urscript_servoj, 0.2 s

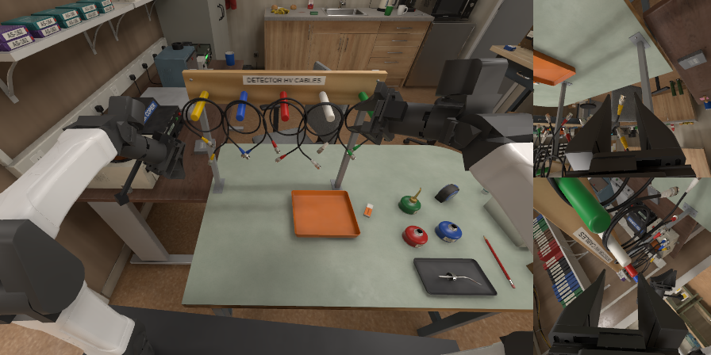R joints 8 0 78 33 48 -64, 496 -156 1238, 60 76 -26, -63 24 -74, 43. L joints -7 5 87 53 67 -27, 458 299 1057, 57 -32 -75, 48 88 -2, 30. Head 5 46. Camera 34 7 1508, 69 6 -72, 9 -100 0
servoj([0.1334, -0.0056, 1.3618, 0.5705, 0.8352, -1.1157]) # right
rq_move(110) # right
servoj([-0.1163, 0.0864, 1.5177, 0.9258, 1.1716, -0.4778]) # left
rq_move(152) # left
set_head([0.0882, 0.8021])

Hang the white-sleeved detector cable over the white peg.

servoj([0.1607, -0.1295, 1.4675, 0.6181, 0.8792, -1.0698]) # right
